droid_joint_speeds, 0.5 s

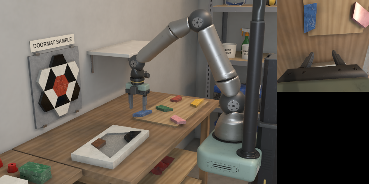R joints -17 18 -13 112 5 50 92, 489 51 947, 0 1 -100, -100 0 0, 62. Torso joints 470. Camera -307 1464 1490, 47 -84 -28, -88 -48 -2

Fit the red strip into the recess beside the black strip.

[0.48, 0.01, -0.17, 0.00, 0.07, 0.01, -0.61, 0.43, 0.000]
